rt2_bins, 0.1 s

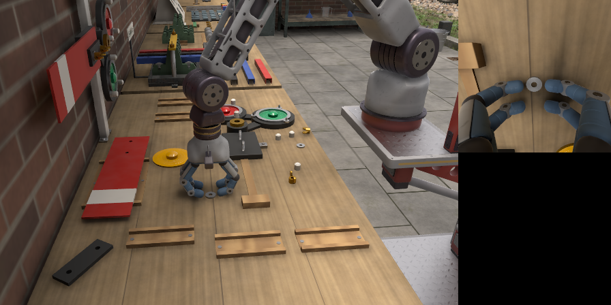R 809 216 -1, -1 0 -100, 100 0 -1, 30, tips 18 -23 130, 18 23 131, -18 22 130, -18 -23 130. Base. Camera 833 1011 522, -8 -88 -47, -100 9 -1

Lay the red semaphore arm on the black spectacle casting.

0 128 128 131 128 128 128 193 128 128 128 128 128 128 128 128 128 128 128 128 128 128 128
